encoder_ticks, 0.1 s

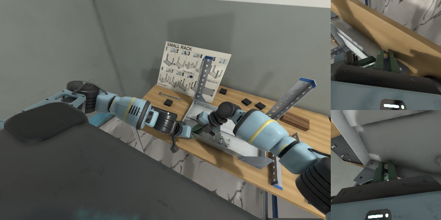R joints 84 7 -88 59 105 -64 -141, 494 66 25, -24 51 -83, -1 -85 -52, 12. L joints 81 41 -99 112 34 -43 98, 461 75 23, 43 -46 -78, 1 86 -51, 13. Torso joints 478. Base. Head 28 49. Camera 132 38 576, 58 31 -75, 47 -88 0
3006,2126,1043,2716,3238,1316,440,12,2973,2517,924,3327,2439,1560,3165,13,478,0,0,2048,2370,2602

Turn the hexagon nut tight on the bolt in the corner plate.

3007,2128,1044,2719,3238,1317,443,0,3038,2432,883,3320,2477,1371,3154,0,477,0,0,2048,2370,2602
